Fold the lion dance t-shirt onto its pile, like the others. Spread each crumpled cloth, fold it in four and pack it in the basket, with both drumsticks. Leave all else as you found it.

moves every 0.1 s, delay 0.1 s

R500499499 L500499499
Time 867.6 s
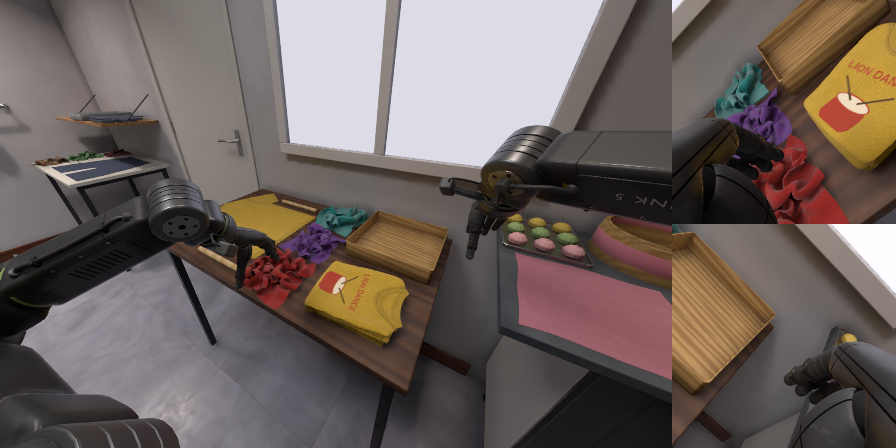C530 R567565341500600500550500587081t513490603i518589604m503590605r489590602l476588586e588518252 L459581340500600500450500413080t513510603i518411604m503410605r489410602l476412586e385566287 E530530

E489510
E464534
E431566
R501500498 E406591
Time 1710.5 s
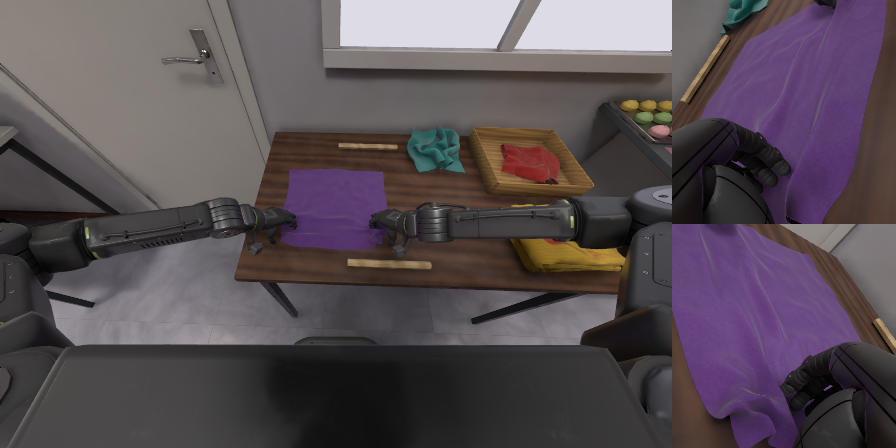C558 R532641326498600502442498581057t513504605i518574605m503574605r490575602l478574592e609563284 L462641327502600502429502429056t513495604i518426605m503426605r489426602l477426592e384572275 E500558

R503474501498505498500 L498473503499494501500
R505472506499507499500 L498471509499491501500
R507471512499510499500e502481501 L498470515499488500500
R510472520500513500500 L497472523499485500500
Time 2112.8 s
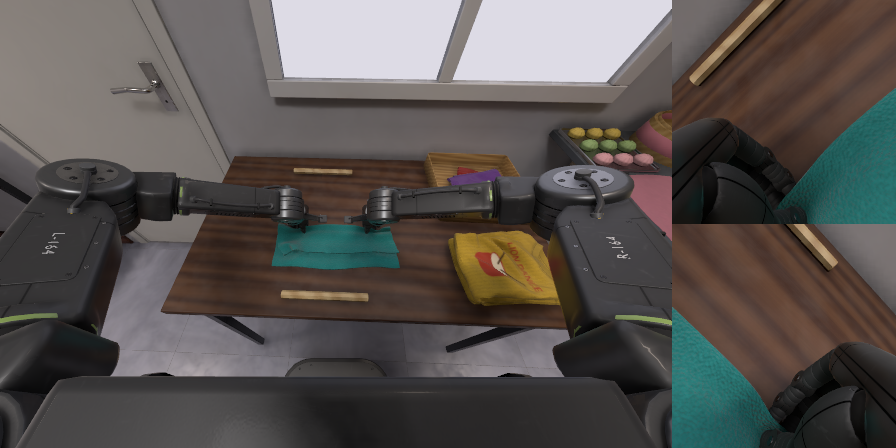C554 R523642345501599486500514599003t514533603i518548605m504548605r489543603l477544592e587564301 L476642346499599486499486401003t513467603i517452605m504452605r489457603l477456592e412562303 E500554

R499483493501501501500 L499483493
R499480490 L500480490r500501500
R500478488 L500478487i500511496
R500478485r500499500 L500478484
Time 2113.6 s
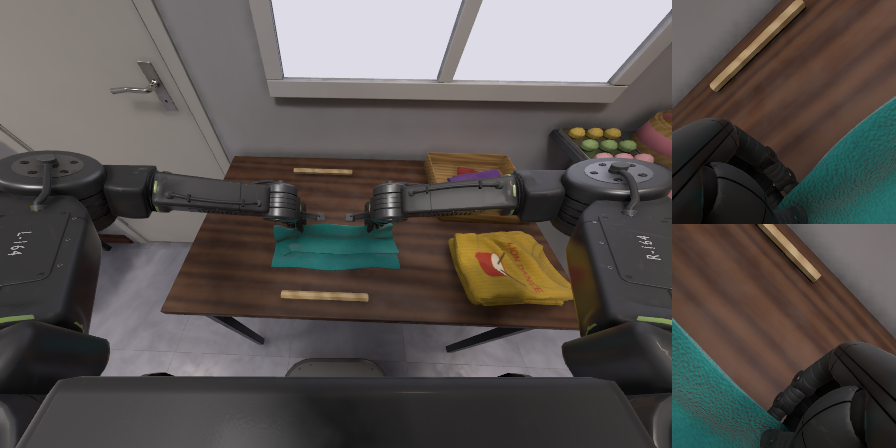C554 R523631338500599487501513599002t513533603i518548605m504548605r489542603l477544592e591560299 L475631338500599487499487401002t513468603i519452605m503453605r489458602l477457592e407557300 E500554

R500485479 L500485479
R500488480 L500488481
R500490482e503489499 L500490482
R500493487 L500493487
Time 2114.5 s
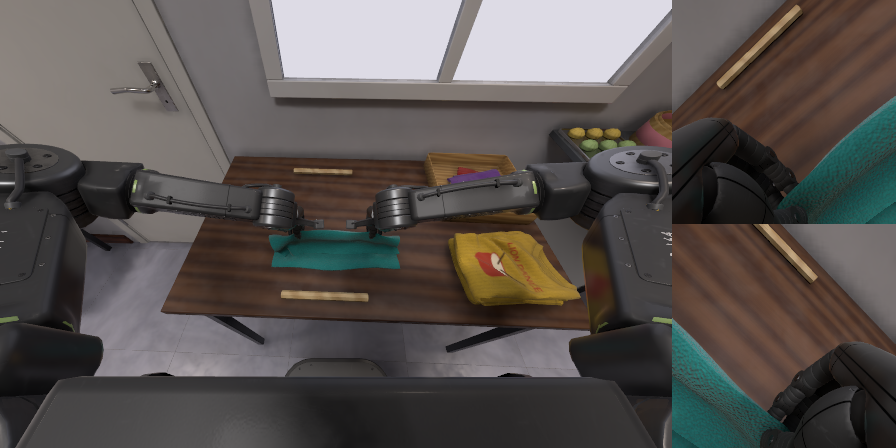C554 R523626330500599487501513599002t513533603i518548605m504548605r489542603l477544592e594555298 L475626330500599486499487401002t513468603i519452605m503453605r489458602l477457592e404554299 E500554

R500491496e501498499 L501490496e502489501
R500486493501499500500e502498498 L501486493501500500500e502484501
R501484491502499500500e500479500 L501484491502500500500e502483500
R501485488e499476500 L500485489e502482500
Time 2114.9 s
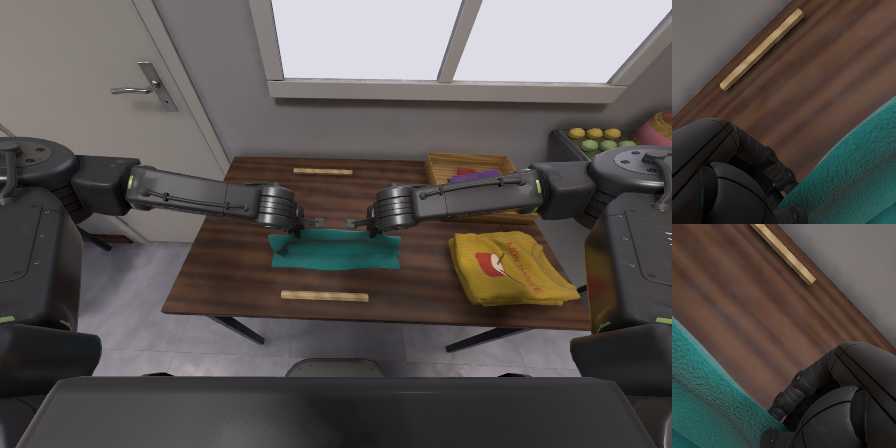C554 R523624329500599487500513599002t513533603i518548605m504548605r489542603l477544592e594554298 L475624329500599487499487401002t513468603i519452605m503453605r489458602l477457592e404552299 E500554

R501487488502500500500e497475501 L500487488502499500500e503484500
L500491490
hold
R500498497
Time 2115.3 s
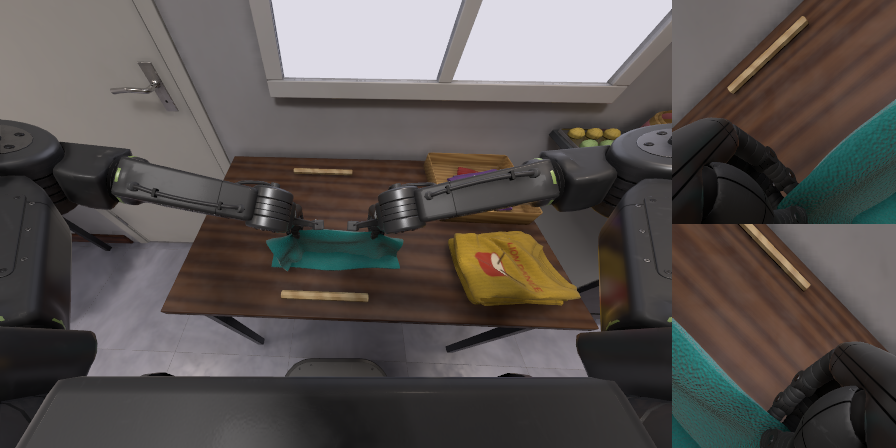C554 R523620326500599489500511599002t514533603i518548605m504548605r489542603l477544592e594547298 L475620326500599489500489401002t513468603i519452605m503453605r489458602l477457592e404546299 E500554

hold
hold
hold
hold
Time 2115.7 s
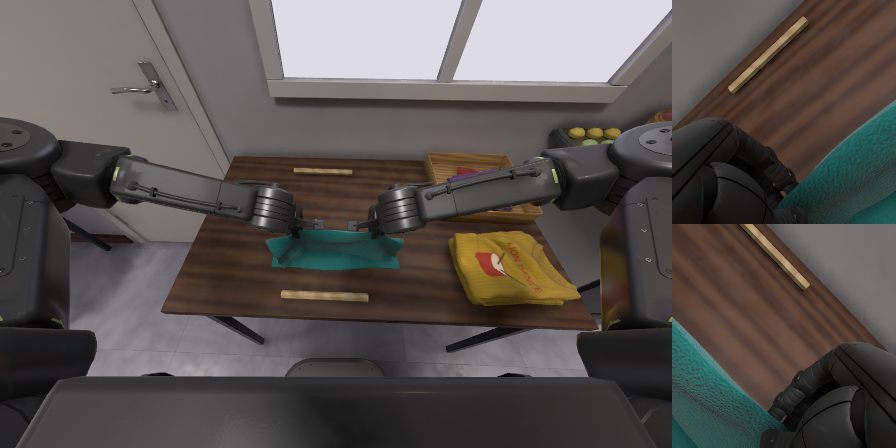C554 R523620325500599489500511599002t513533603i518548605m504548605r489542603l477544592e594547298 L475619326500599489500489401002t513468603i519452605m503453605r489458602l477457592e405546299 E500554

hold
hold
hold
hold
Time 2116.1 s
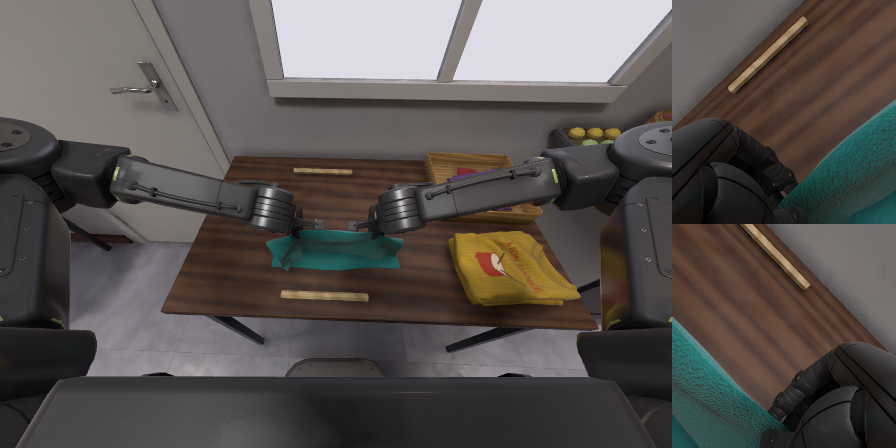C554 R523620325500599489500511599002t513533603i518548605m504548605r489542603l477544592e594547298 L475619326500599489500489401002t513468603i519452605m503453605r489458602l477457592e405546299 E500554

hold
hold
hold
R500495496501500500500e499495500 L499496495502501501500
R500492491502500500500e499489500 L499492491503501501500e501490499
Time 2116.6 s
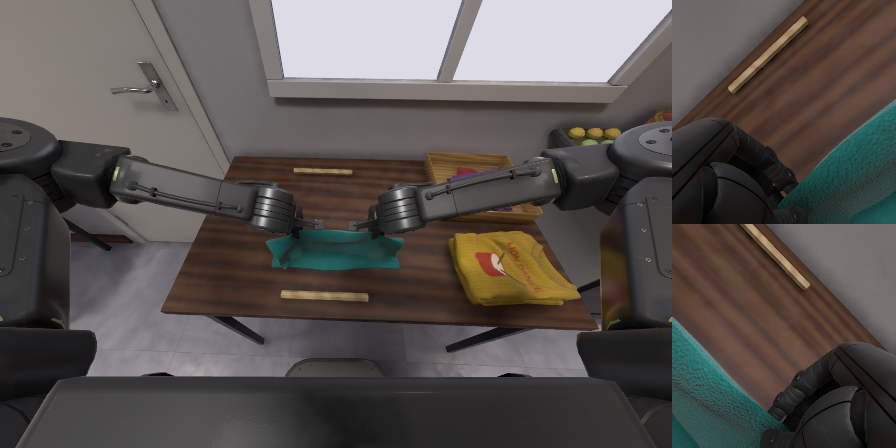C554 R523620325500599489500511599002t513533603i518548605m504548605r489542603l477544592e594547298 L476619326500599489500489401002t513468603i519452605m503453605r489458602l477457592e405546299 E500554

R500490485503500500500e497484500 L499491485e502485499
R500491480504500500500e495481501 L499492480503500500500e504485499
R501495476e493481501 L500495476503500500500e505485501
R501498475503500500500e493486502 L500498475503500500500e507486502
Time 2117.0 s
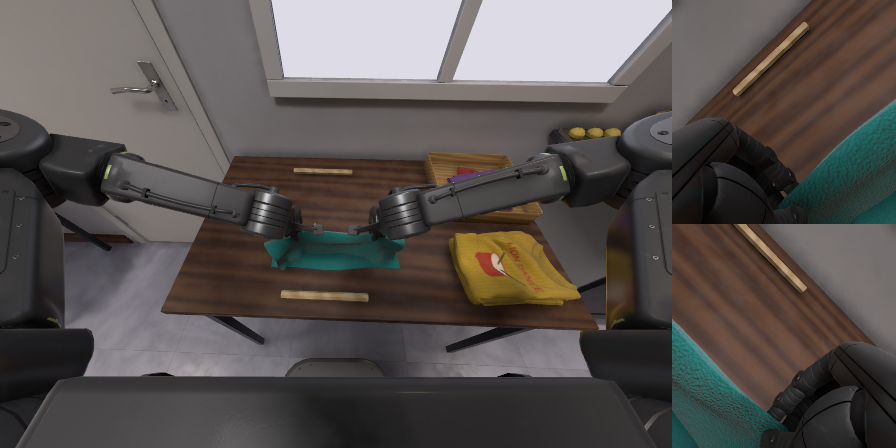C554 R523617322500600492500508600002t513533603i518548605m504548605r489542603l477544592e593543297 L475617323500600492499492400002t513468603i519452605m503453606r489458602l477457592e405542298 E500554

R500500476e493490503 L500500476e508490502
R500501479502500500500e492492503 L500501480502500500500
R500501485e495496502 L500501485
Re497498501
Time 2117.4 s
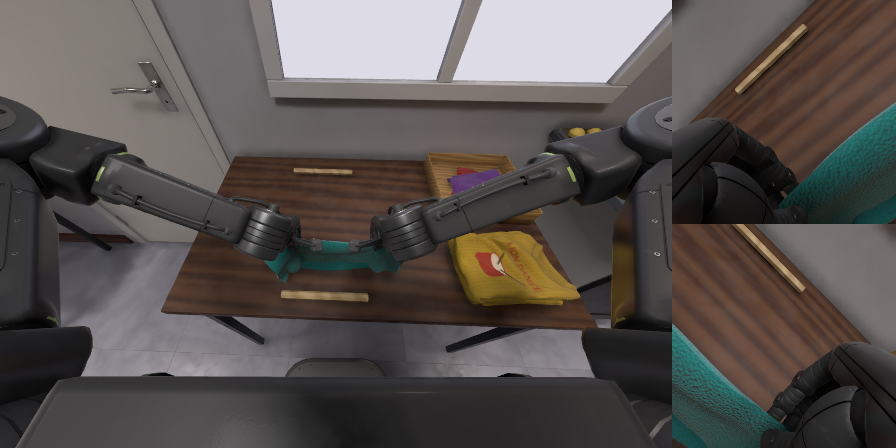C554 R523617316499600495500505600002t513533603i518548605m504548605r489542603l477544592e591539298 L475617316500600495499495400002t513467603i519452605m503452606r489458602l477457592e406539299 E500554

R500500496
L500500498
hold
hold
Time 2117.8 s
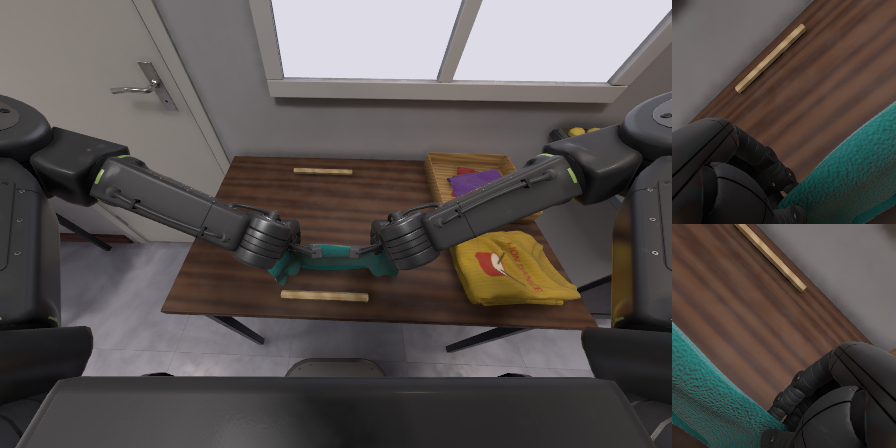C554 R523617314500600495500505600002t513533603i518548605m504548605r489542603l477544592e591538298 L475617314500600495499495400002t513467603i519452605m503452606r489458602l477457592e407539299 E500554

hold
hold
hold
hold
hold
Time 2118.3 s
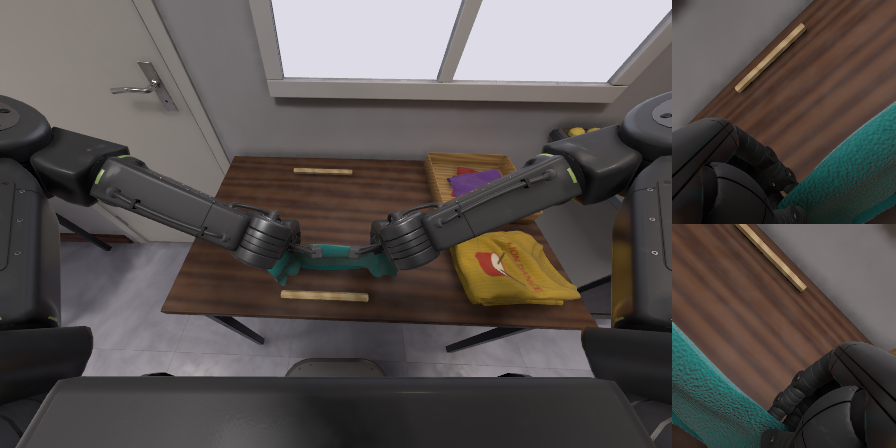C554 R523617314500600495500505600002t513533603i518548605m504548605r489542603l477544592e590538298 L475617314500600495499495400002t513467603i519452605m503452606r489458602l477457592e407539299 E500554

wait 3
R500500499 L500500499
R500503500 L500503500
R500507501500501499500 L500507501
R501511503 L500511503499500500500
R501512506 L500513505
R500513509499500500500 L500513510498500500500
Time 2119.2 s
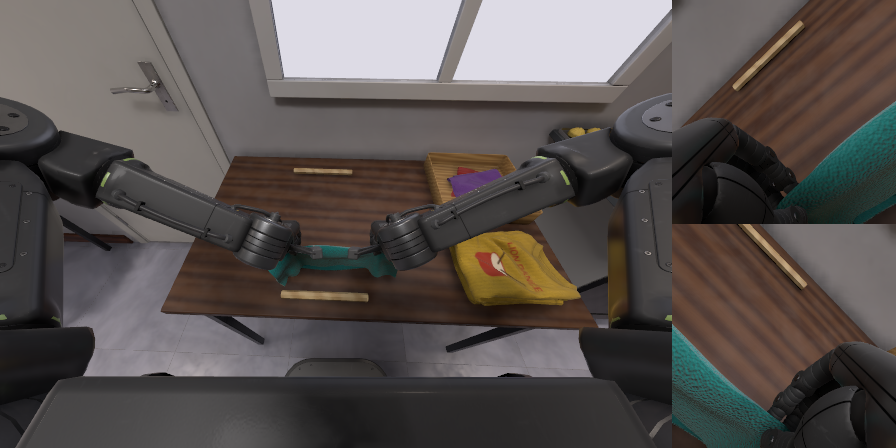C554 R523619314500600495501505600002t513533603i518548605m504548605r489542603l477544592e590539299 L475620315500600495499495400002t513467603i519452605m503452606r489458602l477457592e407540300 E500554

R500513513498500500500 L500512513
R500512516497500500500 L500512516497500500500
R500512518497500500500 L500512517497500500500
R500512518497500500500e497503502 L499512518497500500500e504503503
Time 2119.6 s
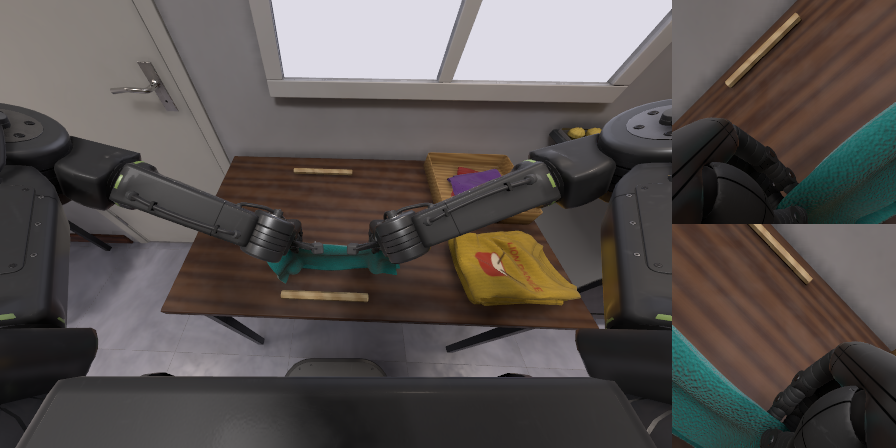C554 R523623318500600493501507600002t513533603i518548605m504548605r489542603l477544592e589542300 L475623318500600493499493400002t513467603i519452605m503452606r489458602l477457592e407543300 E500554

R500512517497500500500e496503503 L499512518497500500500
R501511516497500500500e495502503 L500511516
R501511515 L500510515498500500500
R501509513 L500509512
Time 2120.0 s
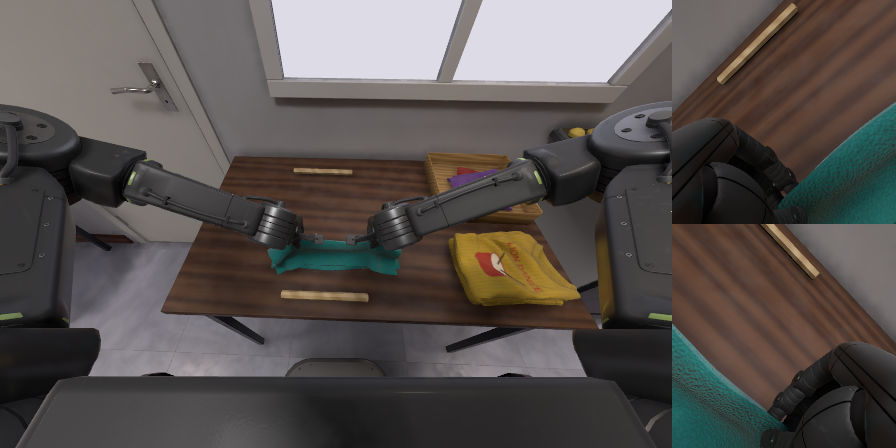C554 R523628324501599489501511599002t513533603i518548605m504548605r489542603l477544592e588543300 L475628324499599489499489401002t513468603i519452605m503453606r489458602l477457592e409544301 E500554

R500508510499500501500 L500508510
R500505506
L500503503
hold
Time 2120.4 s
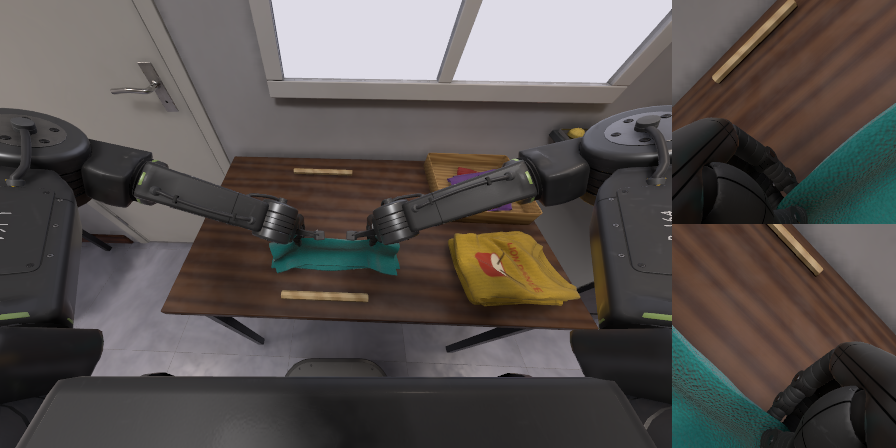C554 R523630327500599488501512599002t513533603i518548605m504548605r489542603l477544592e588545301 L475630327499599488499488401002t513468603i519452605m503453606r489458602l477457592e410545302 E500554

R500500500
hold
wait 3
R500502503499500500500 L500501503498499499500
R499504507497500500500 L500504507497499499500
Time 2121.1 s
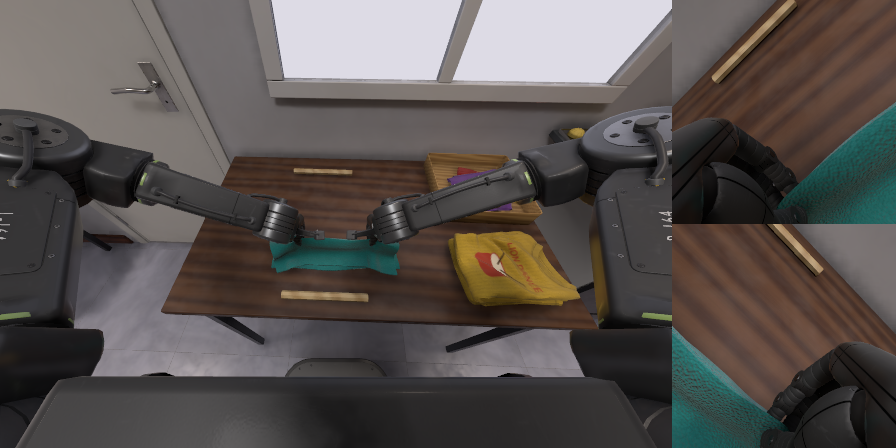C554 R523630327500599488501512599002t513533603i518548605m504548605r489542603l477544592e588545301 L475631327499599488499488401002t513468603i519452605m503453606r489459602l477457592e410546302 E500554

R499508512495500500500 L500508512495499499500
R499510515494500500500 L500510515493500500500
R500512515493500500500 L500512516492500500500
R500512515493500500500 L500512516492500500500
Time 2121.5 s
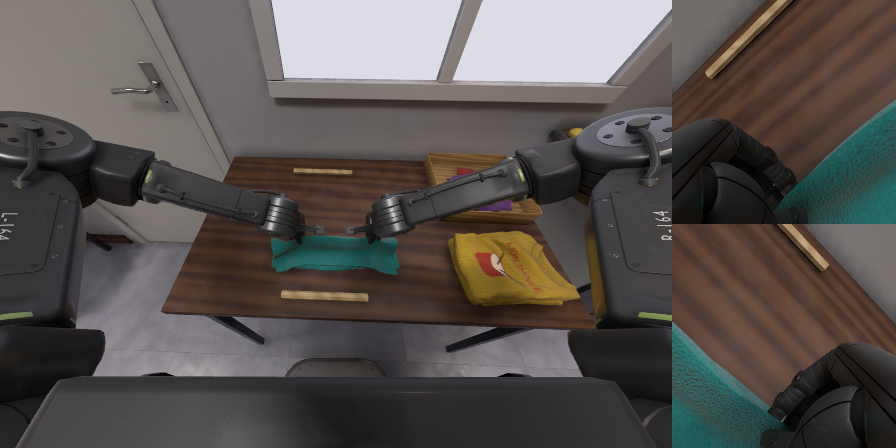C554 R523632330500599484501516599002t513533603i518548605m504548605r489542603l477544592e587546302 L475633330500599483500483401002t513468603i519453605m503453606r489459602l477457592e410546302 E500554

R500511513493500500500 L499511514493500500500
R500509511494500500500 L500509511495500499500
R500506507
L500502503
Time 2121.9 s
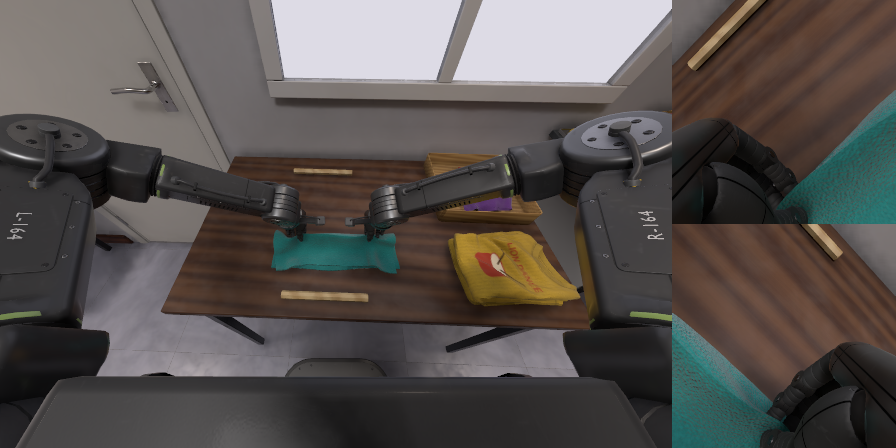C554 R523636334500597476501524597002t513533603i518548605m504548605r489542603l477544592e584547303 L475636334500597475500475403002t513468603i519453605m503453605r489459602l477457592e413548303 E500554

L500500501499500500500
hold
hold
Ll499501500
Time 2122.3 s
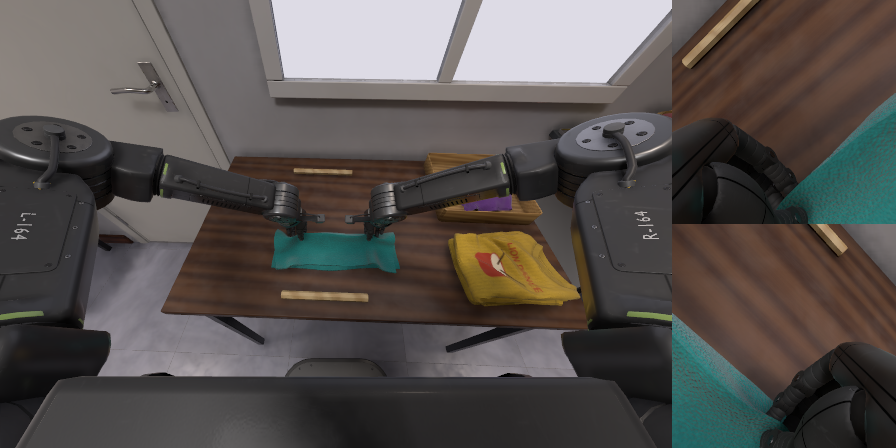C554 R523637335500597474501526597002t513533603i518548605m504548605r489542603l477544592e584548303 L475637335500597474500474403002t513468603i519453605m503453605r489459602l477457592e413548304 E500554

hold
hold
R500499500t501511496i499493498m500498499r500502500l499502500 L500500500t501488495i499507497m500503498r500498501l499498500
R501499502t500498499i500504500m500507500r500510501l498510501 L500500501501500501500t500502500i499495500m500493500r500491501l498488502
R501499503t499482501i500517501m500518501r499520501l499522501 L500500503t500517501i499482500m500486500r499476501l499476501
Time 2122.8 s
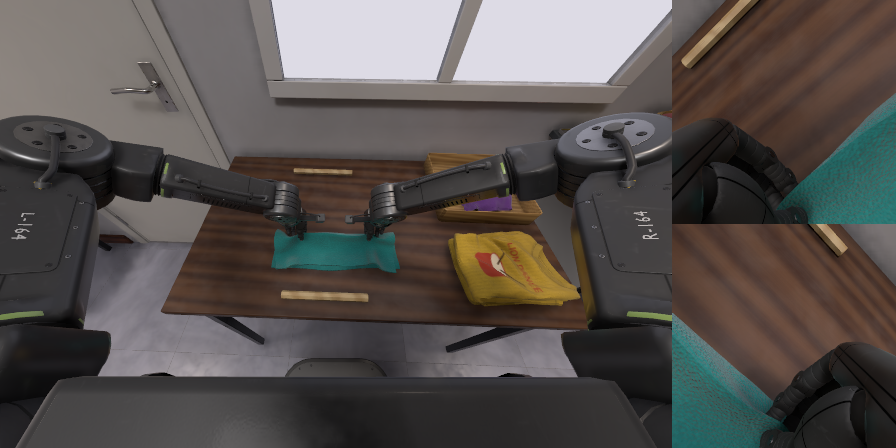C554 R523637335500597474501526597003t513533604i518548605m504548605r489543603l477544592e584548303 L475637336500596474500474404003t513468603i519453605m503453605r489458602l476457592e413548304 E500554

R501499504t499477501i500520500m500515500r500521500l501524500 L500499503t500523501i499482500m500483500r500475500l501475499
R500498504t499479501i500518500m500514500r501514499 L500498504t500520501i500483500m500486500
R500498504t500489500i500508499r501509499l502508498e496497501 L500498504m500490500r501492499l502492498e504497502
R500498504m500505500r500506499 L500497505i500496500
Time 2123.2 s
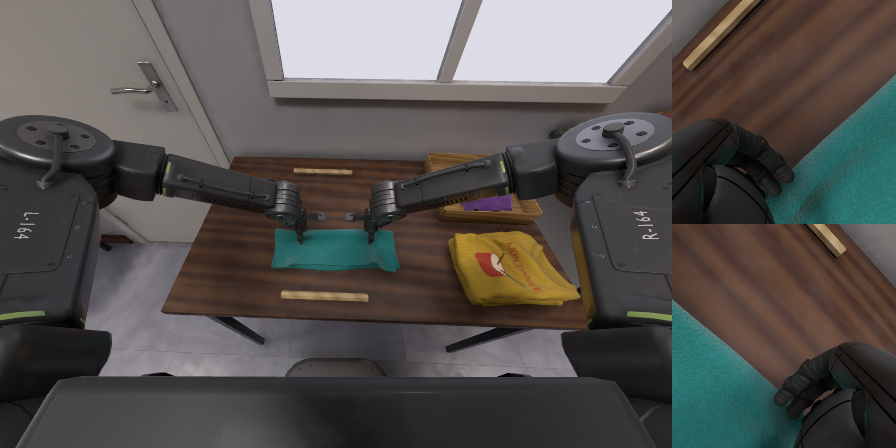C554 R523637337500597474501526597044t512511605i518568606m503567605r489565603l477570593e584548303 L475637337500597474500474403043t513489604i518433605m503434605r489432603l476430592e414548304 E500554

R500498505l500501499 L500497505t500501500
R500497506r500502500 L500497505
R500495507 L500496506
R500493508501499500500 L500494508501500500500
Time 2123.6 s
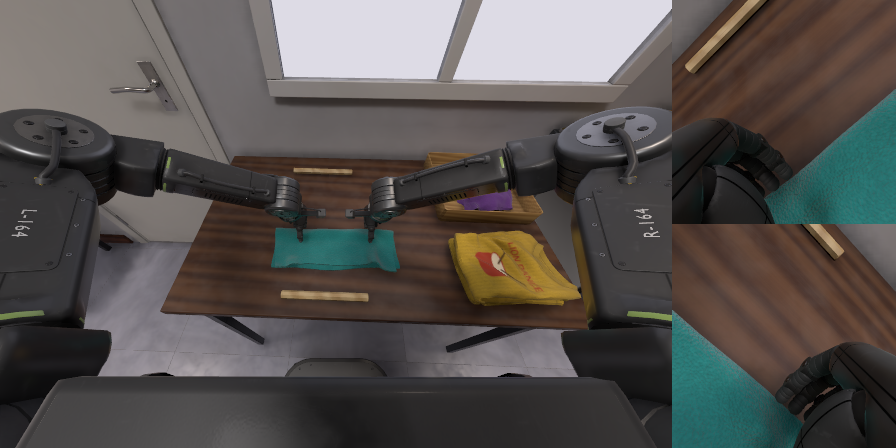C554 R523636339500597474501526597049t513509604i518569605m503570605r489570602l477571591e583546303 L475636339500597474500474403048t513491604i518430605m503431605r489430602l477428591e415547304 E500554

R500492509502500500500 L500492509502500500500
R500489510503500500500 L500489511503500500500
R500486511503500500500 L500486512503500500500
R500482511504500500500 L500481512504500500500
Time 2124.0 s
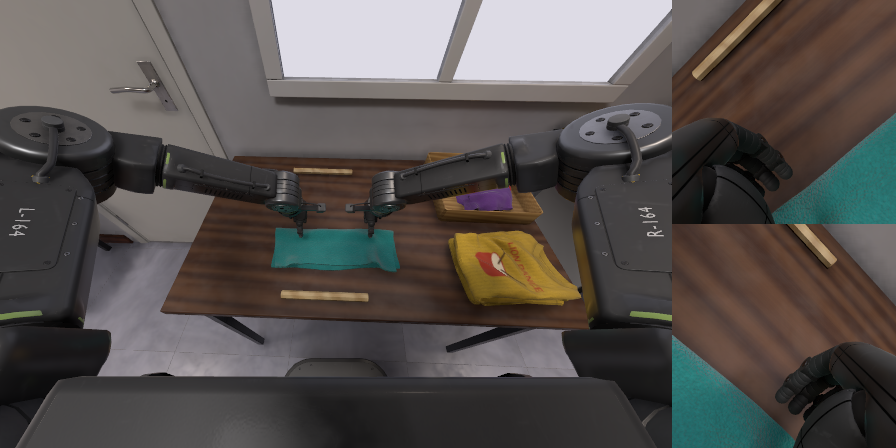C554 R523633342500597476501524597049t513508604i518569605m503570605r489570602l477571591e583545303 L475633342500597476500476403048t513491604i518430605m503431605r489430602l477428591e415546304 E500554

R500477511505500500500 L500477511505500500500
R500473509506500500500 L500473508507500500500
R500469507507500500500e503483496 L500470506507500500500e496483496
R500469504507500500500e504482495 L500468504507500500500e495481495
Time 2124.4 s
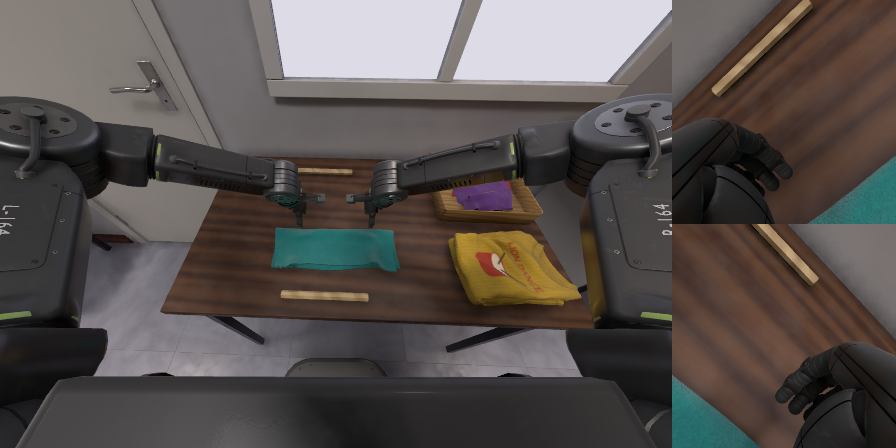C554 R523627345500598481501519598049t513508604i518569605m503570605r489570602l477571591e583543303 L475627345500598481500481402048t513491604i518430605m503431605r489430602l477428591e414543303 E500554

R500469502507500500500e504482495 L500469502506500500500
R500474500506500500500 L500474500506500500500
R500480499 L500480499
R500487499503500500500 L500488499503500500500
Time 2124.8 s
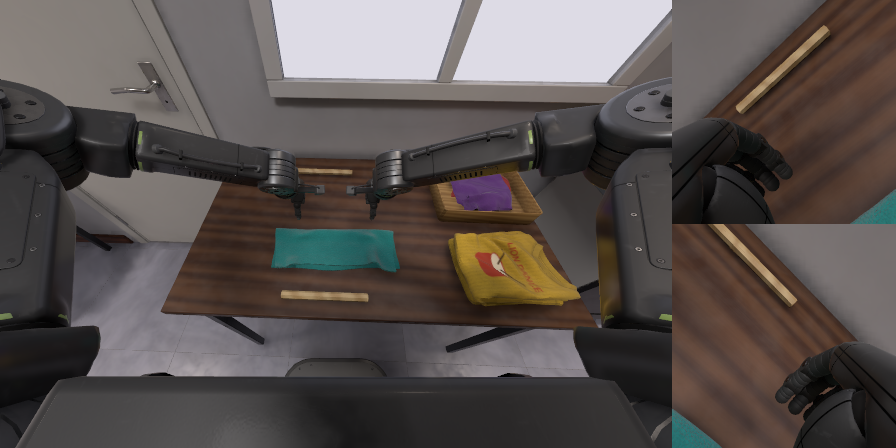C554 R523618346500599488501512599049t513508604i518569605m503570605r489570602l477571591e585538301 L475619347500599488500488401048t513491604i518430605m503431605r489430602l477428591e412538302 E500554

L500493499
hold
hold
L500499499
hold
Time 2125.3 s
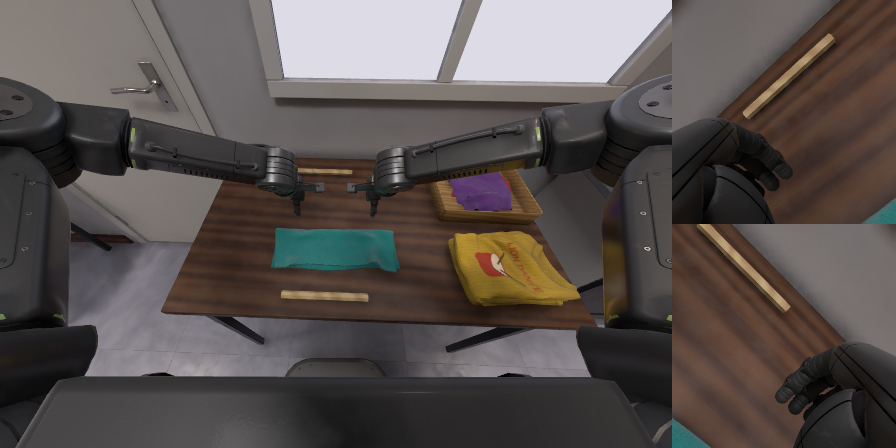C554 R523616347500599490501510599049t513508604i518569605m503570605r489570602l477571591e586536300 L475616347500599490500490401048t513491604i518430605m503431605r489430602l477428591e412537301 E500554

hold
B498504496
B495510490
B492518482
B489525474
B486532467
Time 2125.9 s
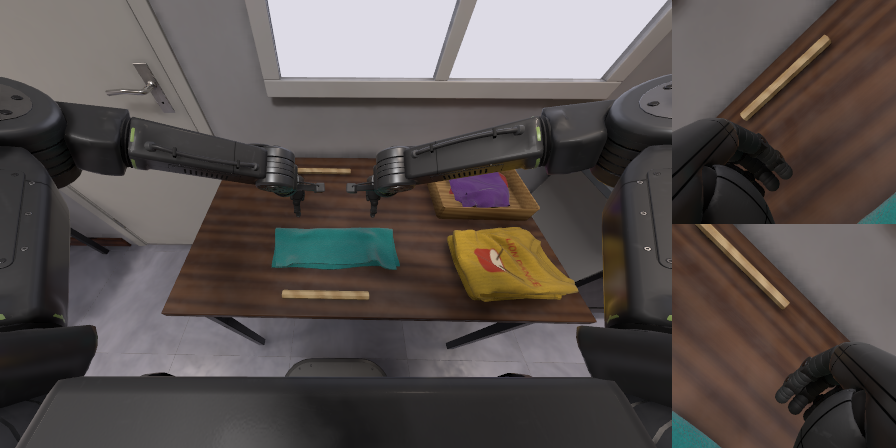C554 R523616346500599490500510599049t513508604i518569605m503570605r489570602l477571591e584536299 L475616346499599490500490401048t513491604i518430605m503431605r489430602l477428591e410537301 E500554

B483539460
B480545453
B478551447
B477556442
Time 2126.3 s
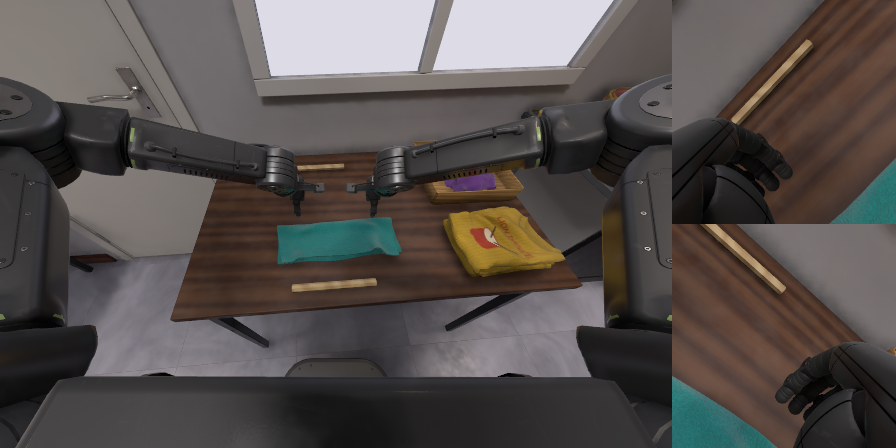C554 R523616346500599490500510599049t513508604i518569605m503570605r489570602l477571591e584536297 L475616347500599490500490401048t513491604i518430605m503431605r489430602l477428591e410537301 E500554

B475561438
B474564435
B473567432
B472569429
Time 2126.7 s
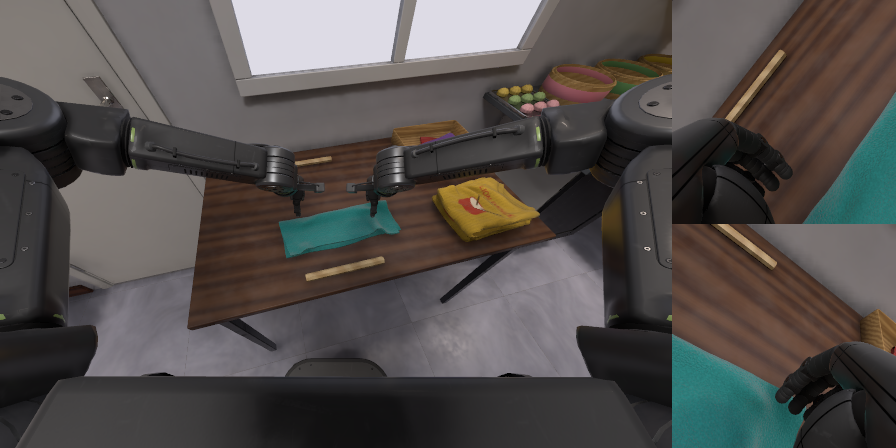C554 R523616346500599490501510599049t513508604i518569605m503570605r489570602l477571591e584536297 L475616347500599490500490401048t513491604i518430605m503431605r489430602l477428591e410537302 E500554

B471570428
B472570428
B472570429
B473568430
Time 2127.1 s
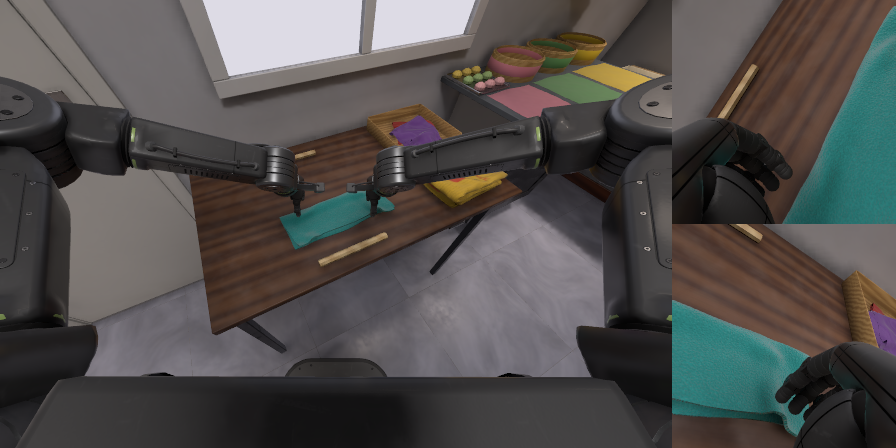C554 R523616347500599490501510599049t513508604i518569605m503570605r489570602l477571591e586536301 L475616347500599490500490401048t513491604i518430605m503431605r489430602l477428591e412537302 E500554

B473566433
B474562436
B476558440
B478553445
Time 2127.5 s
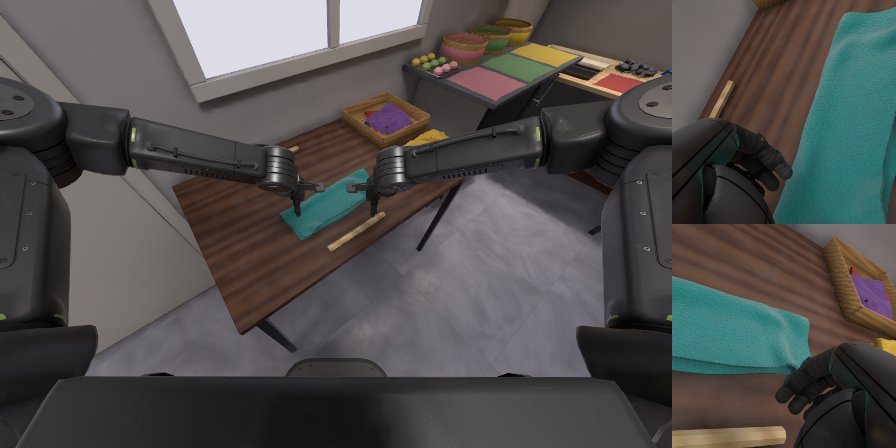C554 R523616347500599490501510599049t513508604i518569605m503570605r489570602l477571591e586536301 L475616347500599490500490401048t513491604i518430605m503431605r489430602l477428591e412537302 E500554

B480548451
B482542457
B484536463
B487529470
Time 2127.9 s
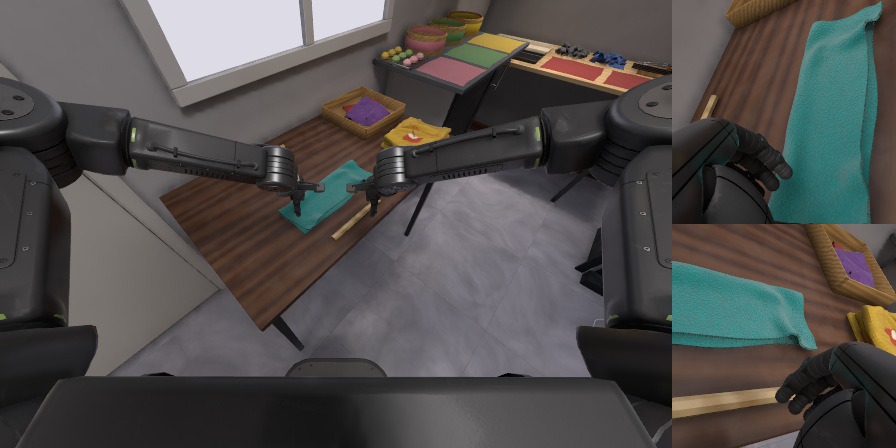C554 R523616347500599490501510599049t513508604i518569605m503570605r489570602l477571591e586536301 L475616347500599490500490401048t513491604i518430605m503431605r489430602l477428591e412537302 E500554

B490521478
B494513486
hold
hold
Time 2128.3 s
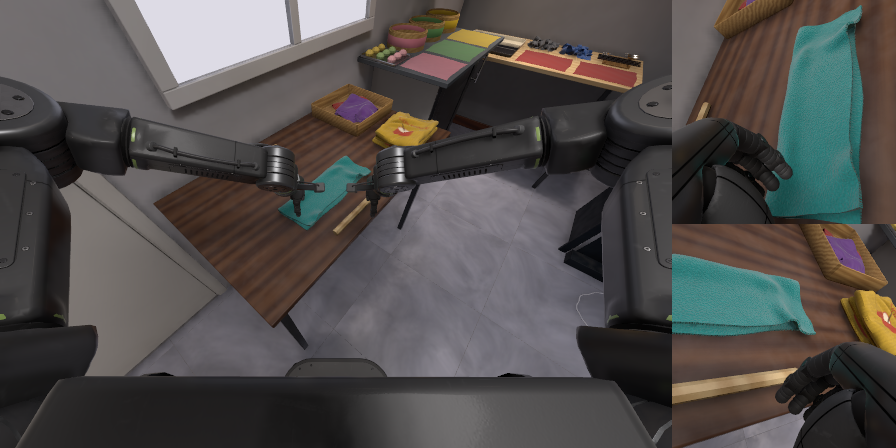C554 R523616347500599490501510599049t513508604i518569605m503570605r489570602l477571591e586536300 L476616347500599490500490401048t513491604i518430605m503431605r489430602l477428591e412537302 E500554

hold
hold
hold
hold
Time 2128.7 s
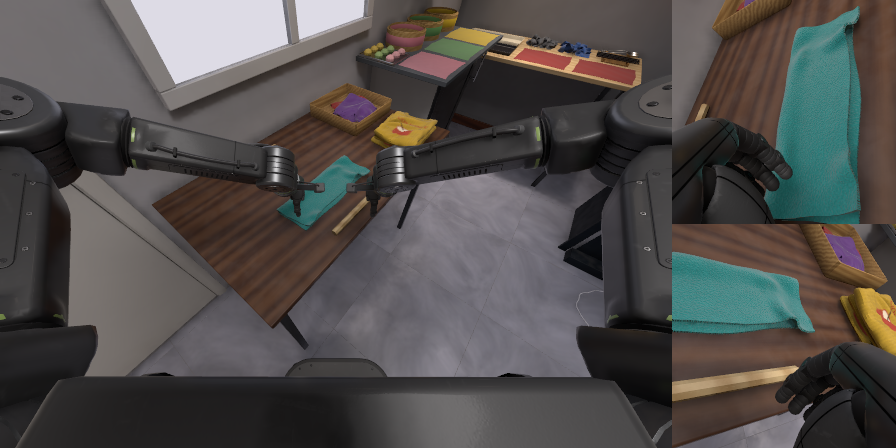C554 R523616346500599490501510599049t513508604i518569605m503570605r489570602l477571591e585536300 L475616347500599490500490401048t513491604i518430605m503431605r489430602l477428591e411537301 E500554

hold
hold
R494500500501502501500 L497499503501502499500
R487499500501504503500 L493499506501505497500
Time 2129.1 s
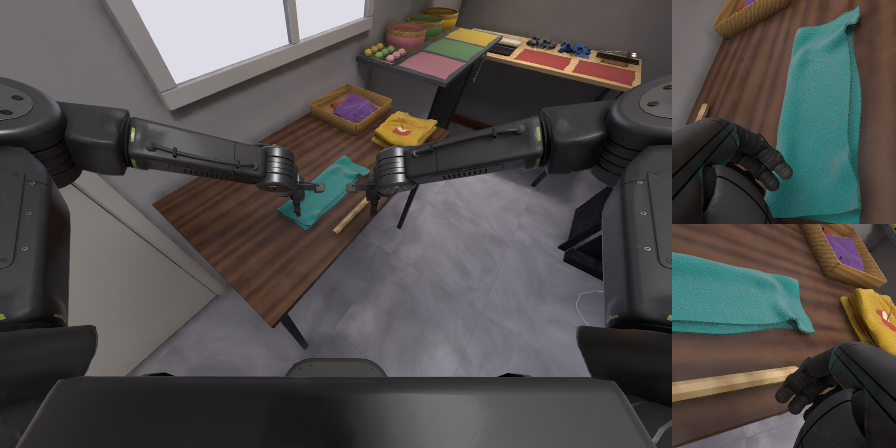C554 R523616347500599490501510599049t513508604i518569605m503570605r489570602l477571591e586536300 L475616347500599490500490401048t513491604i518430605m503431605r489430602l477428591e412537301 E500554

R480500501502507504500 L488500511501508495500
R475500501502509505500 L486500513501510493500
R472501502502510505500 L484500516501512493500
R470501503503511506500 L484500517501513492500
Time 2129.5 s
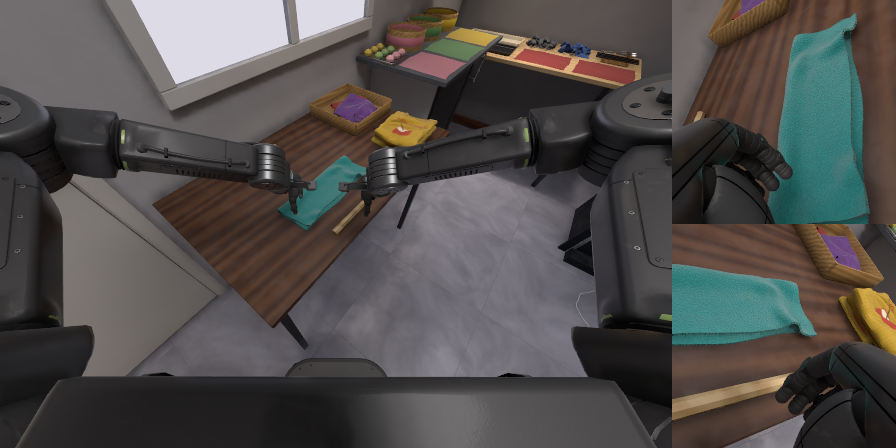C554 R518616347496600491506509599049t513508604i518569605m503570605r489570602l477571591e583537302 L473616350503599490493490401048t513491604i518430605m503431605r489430602l477428591e408538300 E500554

R468503503503511506500e471508512 L484501519501514492500
R467504504504512506500 L484502520501514491500
R466505504504512506500 L484503520501515492500
R466506505503512506500 L484504521501515492500e491516496
